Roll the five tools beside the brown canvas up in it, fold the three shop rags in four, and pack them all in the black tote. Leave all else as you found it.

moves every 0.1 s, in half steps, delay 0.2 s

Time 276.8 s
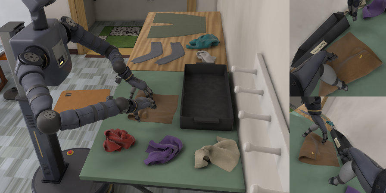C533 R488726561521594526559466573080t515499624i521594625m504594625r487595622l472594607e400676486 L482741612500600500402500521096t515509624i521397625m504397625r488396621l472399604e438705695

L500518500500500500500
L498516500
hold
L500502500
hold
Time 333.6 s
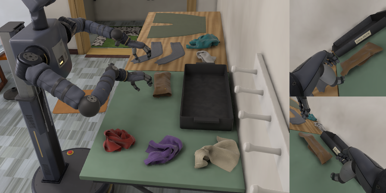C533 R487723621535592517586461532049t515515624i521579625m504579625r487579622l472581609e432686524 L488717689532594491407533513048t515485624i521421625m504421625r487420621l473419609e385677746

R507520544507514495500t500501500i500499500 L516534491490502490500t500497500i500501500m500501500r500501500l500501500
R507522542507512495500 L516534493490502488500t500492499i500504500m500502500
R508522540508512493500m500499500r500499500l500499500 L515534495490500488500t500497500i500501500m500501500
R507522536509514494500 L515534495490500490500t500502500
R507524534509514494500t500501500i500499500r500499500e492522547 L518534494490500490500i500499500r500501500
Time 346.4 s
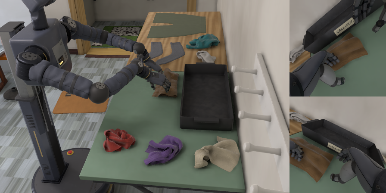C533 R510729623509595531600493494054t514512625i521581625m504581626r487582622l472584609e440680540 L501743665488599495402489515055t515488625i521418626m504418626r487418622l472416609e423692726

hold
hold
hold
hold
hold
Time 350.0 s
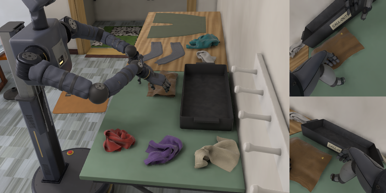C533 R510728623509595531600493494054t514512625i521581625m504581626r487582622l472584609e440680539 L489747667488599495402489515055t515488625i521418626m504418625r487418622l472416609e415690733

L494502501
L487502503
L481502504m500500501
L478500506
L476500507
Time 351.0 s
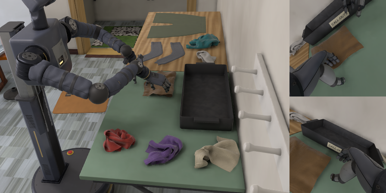C533 R510728623509595531600493494054t514512625i521581625m504581626r487582622l472584609e440680539 L481747669489599494402490515056t515488625i521418626m504417625r487418622l472416609e411686737

hold
Lm500503500
hold
Lm500503500
hold
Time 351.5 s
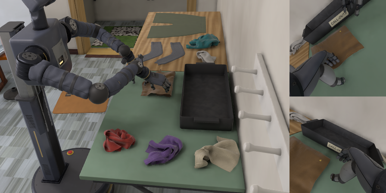C533 R510728623509595531600493494054t514512625i521581625m504581626r487582622l472584609e440680539 L479747669489599495402490515056t515488625i521418626m504418625r487418622l472416609e409685738

hold
hold
R488504508500498502500 L500492502500502500500
R474510517497494504500t501501500 L500484502498506498500t501499500i500501500r500503500l500503500
R462514527493492503500 L504476503497508495500m499500500r501500500l500500499
R458516534491490502500i500499500m500499500r500499500l501499500 L507474506497510495500t500499500m500499500
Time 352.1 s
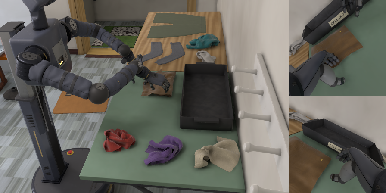C533 R509729624508595530600494495054t514512625i521581625m504581626r487582622l472584609e440681539 L479746670489599495402490516054t515488625i521418626m504420625r487418622l472416609e409684738

R459518540491488504500e505500524 L517480506495514497500r500499500l500499500
R460520543491486504500l500499500e506498528 L527490508493518496500
R465520548491486504500e505498536 L537496508493520496500
R467524548491486506500 L543496509493520496500r500501500
R474528546491486504500 L544500505493520496500t500499500i500501500
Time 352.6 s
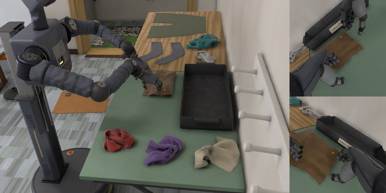C533 R498734633502597523600497506053t515513625i521581625m504581626r487581622l472583609e441682545 L484741671492599491405494529053t515487625i521419626m504419625r488418622l472417609e409680740

R483534541491486502500 L540506502493518496500
R491538531496490501500 L531518500495516497500
R494540519498494502500 L521530498496512497500
R496534509498496500500 L511530498
R500522502 L502524498500502500500
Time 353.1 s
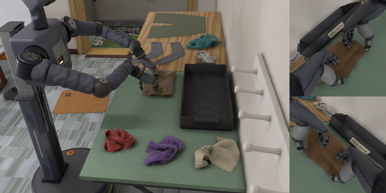C533 R492744644496599516598501518053t515513625i521581625m504581626r487581622l472583609e440685557 L494745672492599486411499546052t515487625i521420626m504419625r488419622l472417609e413683737

R500512500 L498512500
hold
L498504502
Rm501500500 Lm500501500
hold
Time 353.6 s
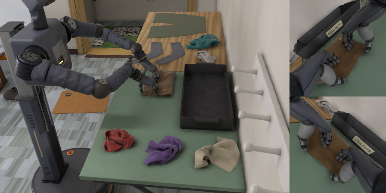C533 R492747645497599516598500519053t515513625i521580625m504580626r487581622l472583609e439686558 L495748672493599486412500547052t515487625i521420626m504419625r488419622l472417609e414684736

R500504500 L498504500
R500506500 L498506500r500500499
R498508502
L498508500
hold
R500508500m499500500 Lr500500501
R500510500r501500500 L498510502m500501501
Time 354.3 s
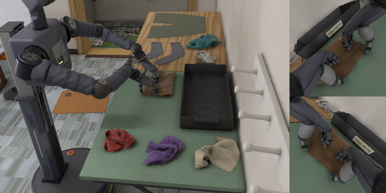C533 R492748645498599516598499519053t515513625i521580625m504580625r487581622l472583609e439687558 L495748672493599486411500547052t515487625i521420626m504420625r488419621l472417609e414685736

hold
Rm500500501
hold
Rm500500502
hold
Rt500503500i500498500m500498502r499498500l500498500 Lm500500501r500503500l500503500
R498510500t500513498i500493499m500498500r499494500l500494500 L496510501t501489498i500506499m500503500r500506500l500506500
R494510499t502526495i500486498m500494499 L493510503t502477495i500513498m500506499
R492510498t503537488i499480496m500488498r500494500l500495500 L493510503t503465490i499519496m500511498r500505500l500505500
R494508499t503528490i499483496m500488498r500494500l500495500 L493510505t503468489i499519496m500513498r500506500l500505500
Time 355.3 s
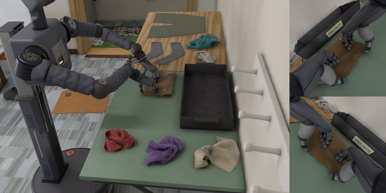C533 R492748645498599516598499519041t515521624i521576625m504579625r487577622l472579609e439687558 L495748672494599486412501547044t515481624i521424625m504420625r487423622l472421609e413684736

R494508499t501511497i500491498m500490499r500491500l500492500 L493508505t501484495i500512498m500511499r500508500l500507500
R492508498t499498502i500496500r500494501l500492500 L491508504t500498501i500504500r500506500l500507500
R492508498t499493504i500499501m500499501r500495500l500496500 L491510504t499506503i500501500m500501501r500505500l500503500
R492510498t498484506i500504502m500503502r500498500l500501500 L493510505t498515506i500496501m500497502r500503500l500499500
R495510497t498480506i500509502m500504502r500499500l501504500 L493508505t498521507i500492502m500496502r500502500l500497500
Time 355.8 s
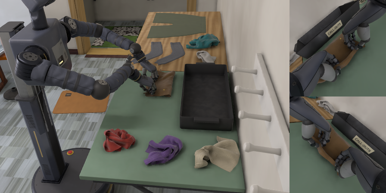C533 R491748645498599516598499519001t518548617i521561623m504565623r488570622l472569609e439687557 L494748672494599486412501547000t518452617i521439623m504435623r488428622l472430609e413684737

R495510497t499486504i500506502m500502502r500498500l501501500 L492508507t498515505i500494502m500498502r500504500l501500500
R495510497t499493502 L492510507t499508502r499505500
R493510496t500500501i500498500m500498501r500495500l500497500 L493512505t499500500i500502500m500502501l500504500
R493512496t501511498i500495499m500499500r500493500l500495500 L493512505t500491498i500503499m499500500r500506500l500505500
R495512497t502522493i500489497m500495499l500495500 L493510505t502481495i500508498m500502500
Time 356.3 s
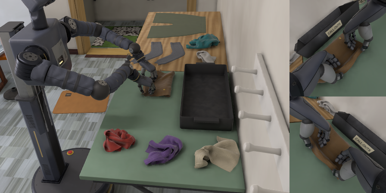C533 R489748645498599516598499519025t515527624i521568626m504567625r488570622l473570609e439687557 L492748673494599486412501547025t515473624i521432625m504433624r488431622l473430609e412683738

R495512497t503532486i500484494m500492497r500496500l500496500 L492510507t503471489i500513496m500505498
R495512495t503528486i500484494m500491497r499496500l500497500 L492512507t504470485i500516494m500508497r500506498l500501500
R493512494m500493498r499495500 L492510507t503478488i500513495m500508497l500503500
R493512494i499485494l500498500 L492510507i499515495m500506499
R493512494t503519490i498484494m500496499r500494498l500497500 L492510509r500503499l500503500
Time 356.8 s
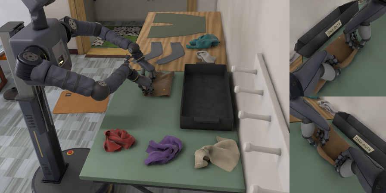C533 R488748645498599516598499519000t516548618i521559623m505559622r488564622l473564609e439688556 L491748673494599486412501547000t516453619i521439623m504438623r488435621l473435609e411682738

R493514494i498483494m500495499 Lt503479489i499517494m500506499l500502500
R493514494t503519490i499482494l500497500 L492510509t503479488i499518493l500502500
R493512494t504520489i500481493m500494498r500497499 L492508507t503479488i499519493m501506498l500502500
R493512494t504521488i499480492m500494498l500498500 L492508507t503478488m501507498r500501500l500502500
R493512492t503522488m500494498l500498500 L492510507
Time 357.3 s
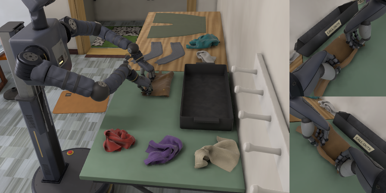C533 R487748645498599516598499519000t516549619i521560625m504557623r488561620l472560609e438688556 L490748674493599486412501547000t517451619i521438624m504440623r488439620l472439609e410682739

Rr500498500 L494508507t503478487r500501500l500501500
R497512493i500479492m501494498 Li498521492m500508497r500501500l500501500
R499514494t504522487l500499500 Lt503478487
Rm501493498 Lr500501500
Ri495479491l500499500 Lr500501500
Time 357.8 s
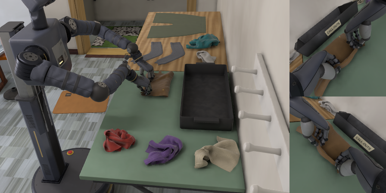C533 R486748645498599516598499519000t517550619i521561625m504556623r488561620l472557609e438689555 L489748674493599486412501547000t517451620i522438625m505440624r488440620l472441609e410681739

Rm500494498l500499500
Rt502522487i495478491 Lr500501500
hold
Lr500501500
Rm500493498l500499500 Lr500501500
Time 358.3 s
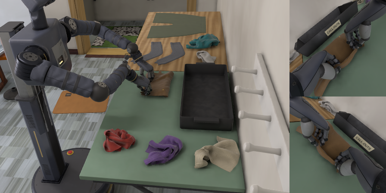C533 R486748645498599516598499519000t517551619i522560626m504555623r488561620l472556609e438689555 L489748674493599486412501547000t517451620i522438625m505440623r488441620l472441609e410681739

Ri497477490
Lr500501500
hold
Lr500501500
Lr500502500
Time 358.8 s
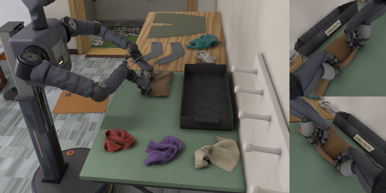C533 R486748645498599516598499519000t517551619i523560626m504554623r488561620l472555609e438689555 L489748674493599486412501547000t517451620i522438625m505440624r488442620l472441609e410681739

hold
Rr500498500
Lt503477486r500502500
hold
Rm501494497r500497499 Lr500502500
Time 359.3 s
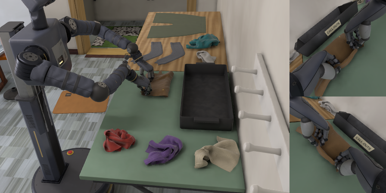C533 R486748645498599516598499519000t517551619i523561626m504554623r488561621l472555609e438689555 L489748674493599486412501547000t517451620i522438625m505440624r488444620l472441609e410681739

hold
Lr500502499
Rr500498500 Ll500501500
Rr500499500
Rr500499500
hold
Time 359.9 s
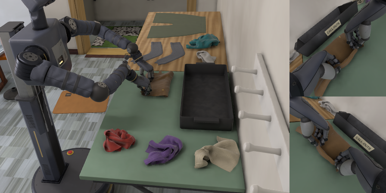C533 R486748645498599516598499519000t518551619i523561626m504554623r488558620l472555609e438689555 L489748674493599486412501547000t517451620i522438625m505440623r488446620l472442609e410681739

Rr500499500
Rr500499500 Lm500509497
hold
Rr500499500
hold
hold
Rr500499500
hold
hold
Rr500498500
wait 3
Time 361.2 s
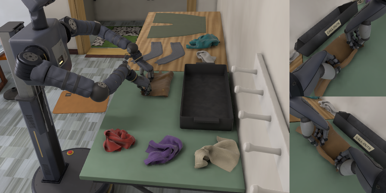C533 R486748645498599516598499519000t518551619i523561626m504554623r488556620l472555609e438689555 L489748674493599486412501547000t517451620i522438625m505440624r488447619l472442609e410681739

Rr500498500
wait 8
R499502494499504504500 L501498506502498502500
R503488495497506504500 L505482507502496502500
R509470496500506500500r500498499 L511464504500494500500i498522492
R511456496500506498500 L514452501498494498500
R514450493501506494500 L516448499497494495500t503476486i499522491
R518450494502504490500 L522448503495494493500i500523491m500508497l500501500
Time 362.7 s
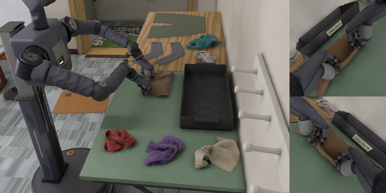C533 R487744644497599516599500516000t518551619i523561626m504554623r488554620l472555609e439687555 L490743674493599485410500545000t516451620i520438626m504442624r488447619l472442609e410679740

R524454493504504491500e510478490 L526450501493494492500
R526456491504504491500 L528452502494494491500
R529456488502504488500 L528454502494494491500t504475485l500501500
R531460488502504488500 L531456500494494491500
R533464487502504488500 L535460501494494491500
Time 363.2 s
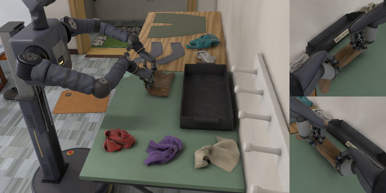C533 R492732644505598519599493513000t518551619i523561626m504554623r488553619l472555609e441682553 L496732673499598481409507540000t515451620i518438626m503443624r488447619l472443609e410677741

R535468487502504488500 L536464502494496489500i502524490m501508497
R537470487502504488500 L539466500494496489500
R540470486502504490500 L543468501494496491500
R544472487502502488500e505484495 L545468499494496491500
R546474487502502488500e505484495 L545470499494496489500
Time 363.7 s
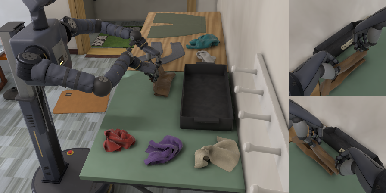C533 R500723642516596521598482509000t518551619i523561626m504554623r488553619l472555609e442679552 L504722672509596475409518536000t516451620i520438626m504443624r488447619l472444609e413678739

R544480485502502490500e505486497 L545476499494496489500
R542482486502502490500t502522486 L543480501496496491500
R535486487502502492500 L536482502497496493500t503475485
R527490489501502494500 L528486502497496493500
R516496491501502496500 L518492504499498496500
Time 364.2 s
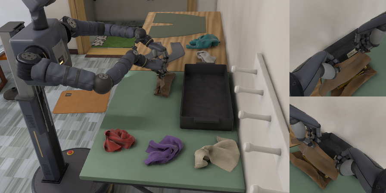C533 R512716640524594524596473508000t518551619i523561626m504554623r488553619l472555609e443676552 L516716670517594470410527533000t517451620i520438626m504443624r488447619l472444609e418681735

L507494506m501508496
hold
hold
hold
hold
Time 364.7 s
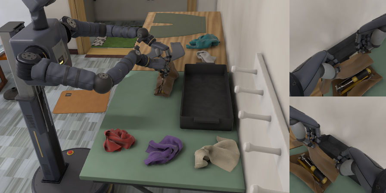C533 R516715640527593525595470507000t518551619i523561626m504554623r488553619l472555609e443676552 L520714670519593469410530532000t517450620i520438626m504443624r488447619l472444609e420683734

hold
R493498496 L492496507
R482496498 L484492507
R473494501i497476490 L474490507500500500500
R469492504 L468490508
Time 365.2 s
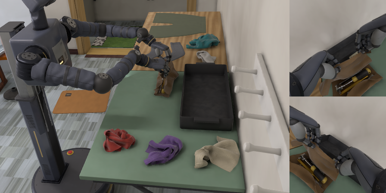C533 R515715640527593525595470507000t518551619i523561626m504554623r488553619l472555609e443676552 L519714670520593469410530532000t517450620i520438626m504443624r488447619l472444609e420682734

R467494503 L466492507500502500500
R467496503t503522487 L466494507
R465498503e501496494 L464496507
R465498503e501498496 L462494506
R467496503l500499500e499502496 L464494505
